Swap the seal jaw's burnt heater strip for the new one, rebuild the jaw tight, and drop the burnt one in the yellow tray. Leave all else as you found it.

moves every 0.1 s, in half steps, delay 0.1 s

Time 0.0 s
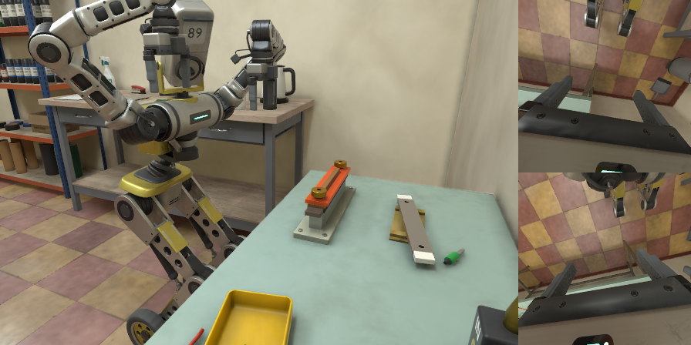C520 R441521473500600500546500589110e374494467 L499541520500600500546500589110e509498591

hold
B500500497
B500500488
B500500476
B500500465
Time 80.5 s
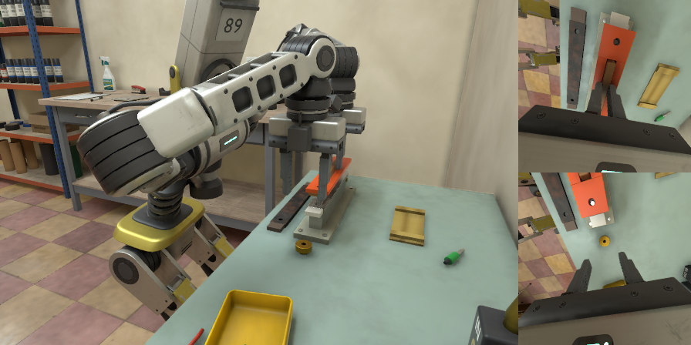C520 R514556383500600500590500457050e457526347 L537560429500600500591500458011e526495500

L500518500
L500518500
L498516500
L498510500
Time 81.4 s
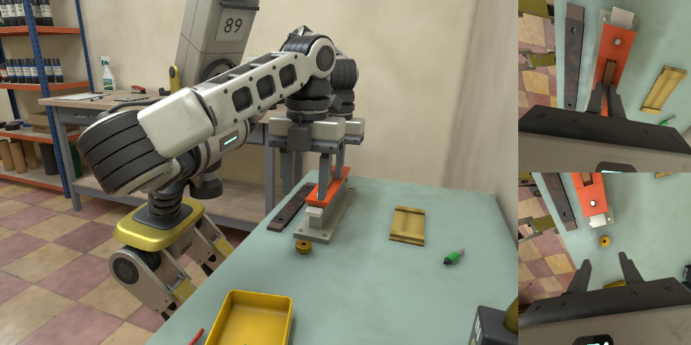C520 R514556383500600500590500457050e457526347 L537565429500600500591500458011e527496499

hold
hold
R500500500500486500500 L500492500
R500500500500462500500 L500478500
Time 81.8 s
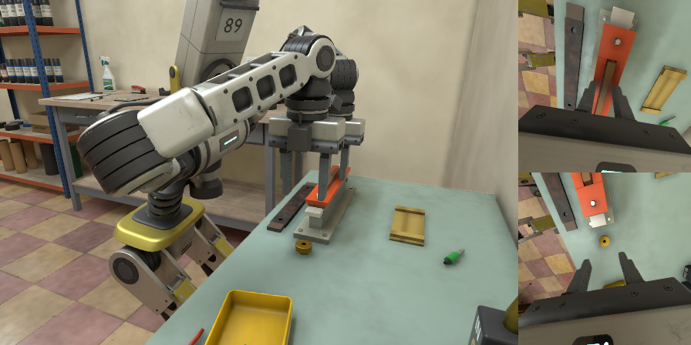C520 R514556383500600500590500457050e457526347 L537566429500600500591500458030e527496499

R500500500500432500500 L503466507
R500500500500406500500e502506498 L506462518500498500500
R500500500500392500500 L516470540500494500506
R500500500500388500500e500500500 L526486567500490500500
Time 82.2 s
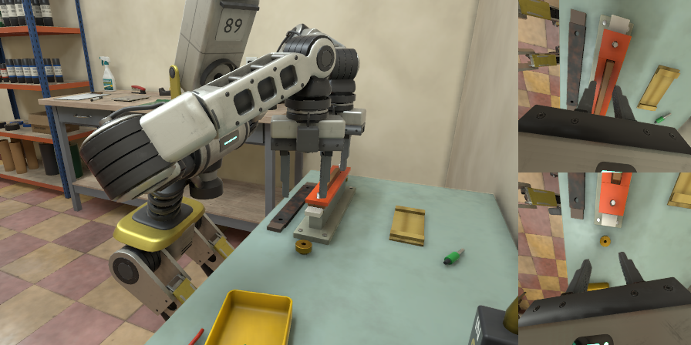C520 R514556383500600500600500492050e458527346 L537560430500600500591500458030e526495502

R500500500500388500500e496498499 L534498587500488500506
R500500500500386500500 L537500599500486500500
R500500500500386500500e502502500 L537500600502486500505
R500500500500386500500e498494502 L539500601502486500500
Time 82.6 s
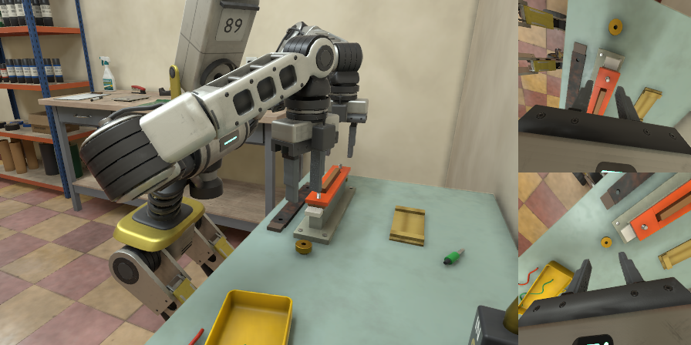C520 R514556383500600500574500568050e458528346 L543558445500600499593500464041e527493518

R500498500500398500500 L533504589502488500500
R500500500500418500500 L526508567500490500500
R500502498500440500500 L518526541e512522539
R500500500500460500500 L508550518e522526519
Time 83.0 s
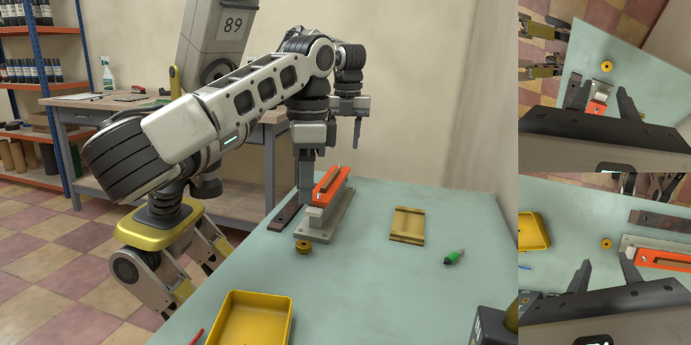C520 R514556383500600500499500600050e458528346 L551559466500600499597500475046e527494534

R502510502500476500497 L501562506502500500503e522522503
R505526507500486500500 L500558500
R504546509e499512496 L500542498
R503566505e494520492 L500522500
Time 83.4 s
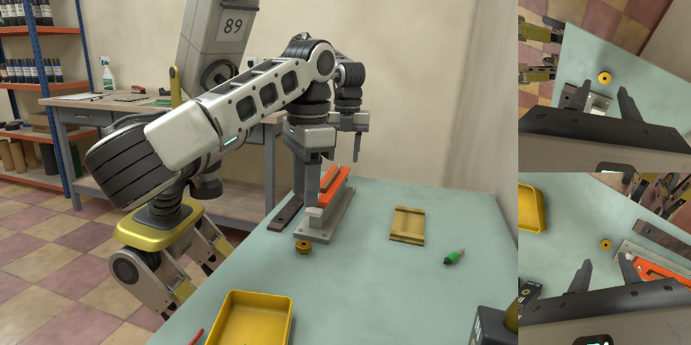C520 R515558383500600500477500597047e459530346 L552570469500600500597500475049e532499536

R500568500e490522492
R500552500500500500500
R500530500
hold
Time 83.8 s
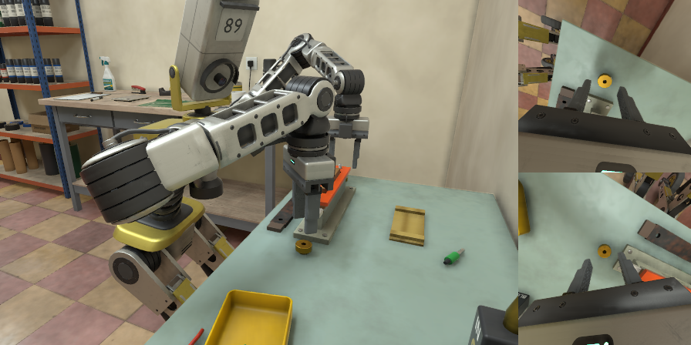C520 R515571384500600500477500597047e458534344 L552573469500600500597500475049e532500536

hold
hold
R500508500 L500508498
R500518500 L500520498
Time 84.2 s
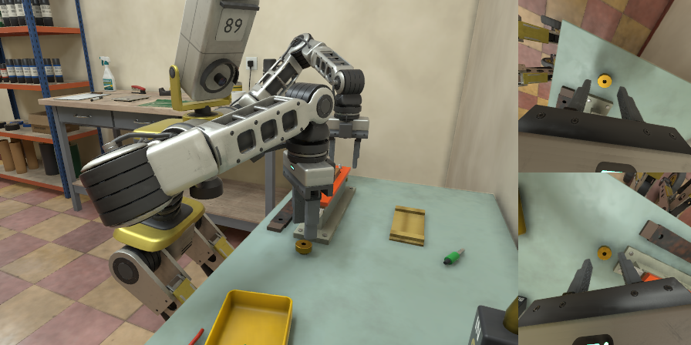C520 R515573384500600500477500597047e457534344 L552573469500600500597500475049e532499536

R500534500 L500534500
R500542500 L500542500
R500534500 L500536500
R500522500 L500522500
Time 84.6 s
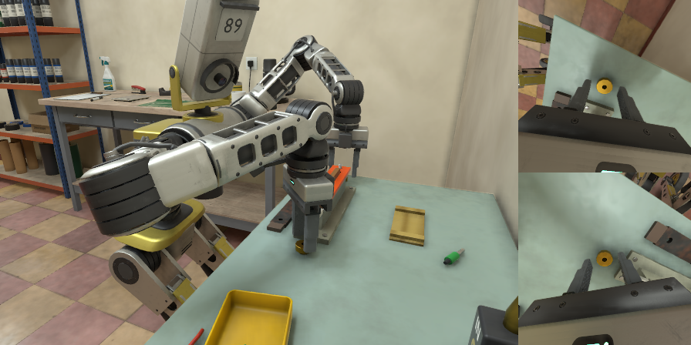C520 R515579384500600500477500597047e457537343 L552579469500600500597500475049e534501535

R500510500 L500510500
hold
hold
R500500500500500500460 L500500500500500500460
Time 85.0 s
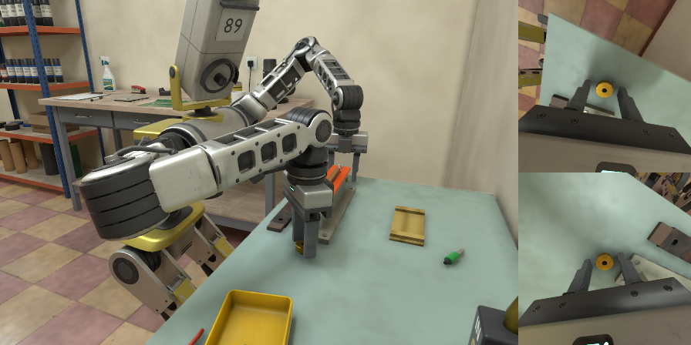C520 R515582384500600500477500597047e457538343 L552582469500600500597500475049e535502534

R500500500500500500460 L500500500500500500460
R500500500500500500473 L500500500500500500469
hold
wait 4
R500486500 L500486500
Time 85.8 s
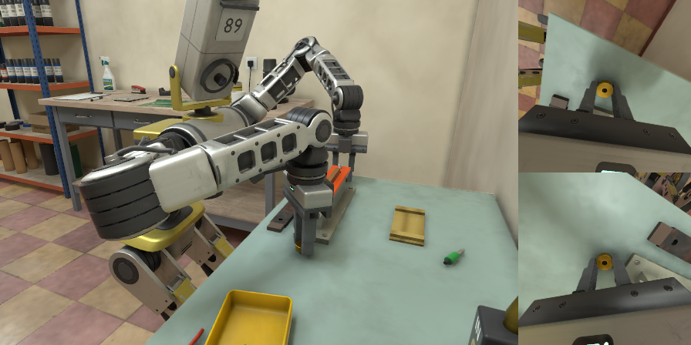C520 R515582384500600500477500597027e457538343 L552582469500600500597500475027e535502534

R500468500 L500466500
R500438502 L500438500
R501418504e510464510 L499418496
R510412521e525454518 L492412480
